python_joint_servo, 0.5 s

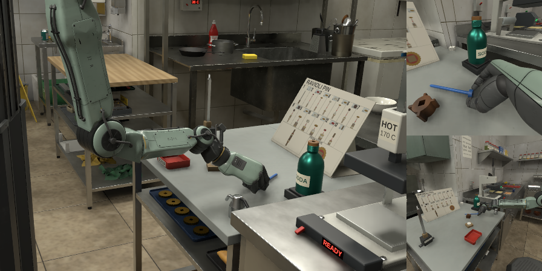R joints -36 4 79 -42 -46 107, 603 272 20, 41 45 -80, 77 -64 4, 13, tips 20 33 149, 21 78 150, 8 54 76, -13 52 67. Torso joints 753. Base. Camera 256 -1158 663, 11 94 -31, 99 -10 4
arm.servo_j([-0.626, 0.076, 1.375, -0.732, -0.807, 1.872])
arm.gripper.move(0.013)
arm.move_thumb(0.020, 0.033, 0.149)
arm.move_index(0.021, 0.078, 0.150)
arm.move_middle(0.008, 0.054, 0.076)
arm.move_ring(-0.013, 0.052, 0.067)
torso.move(0.753)
base.move(0.000, 0.000, 0.000)

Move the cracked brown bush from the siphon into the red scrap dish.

arm.servo_j([-0.627, 0.065, 1.574, -0.628, -0.989, 1.669])
arm.gripper.move(0.033)
arm.move_thumb(0.019, 0.020, 0.149)
arm.move_index(0.019, 0.092, 0.150)
arm.move_middle(0.008, 0.053, 0.089)
arm.move_ring(-0.013, 0.048, 0.078)
